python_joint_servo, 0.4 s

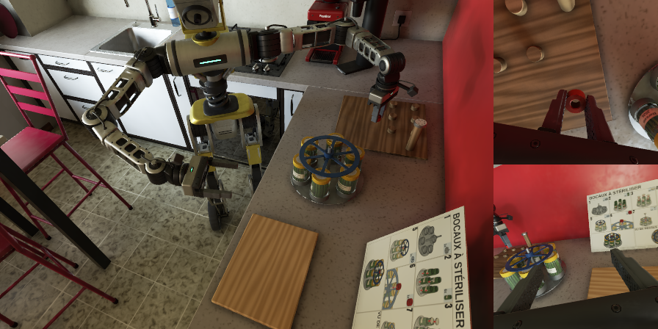R joints 79 35 -91 79 -5 29 -96, 573 9 1110, 27 96 -11, 96 -27 0, 95. L joints 107 99 -105 94 87 -92 28, 307 568 1012, 0 0 -100, 55 -83 -1, 26. Torso joints 474. Base. Camera 1111 43 1725, -69 2 -73, 14 99 -10
right.servo_j([1.378, 0.609, -1.581, 1.380, -0.096, 0.510, -1.674])
right.gripper.move(0.095)
left.servo_j([1.866, 1.735, -1.839, 1.633, 1.520, -1.599, 0.488])
left.gripper.move(0.026)
torso.move(0.474)
base.move(0.000, 0.000, 0.000)

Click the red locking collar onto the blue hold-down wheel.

left.servo_j([1.847, 1.546, -1.794, 1.713, 1.585, -1.623, 0.751])
left.gripper.move(0.013)
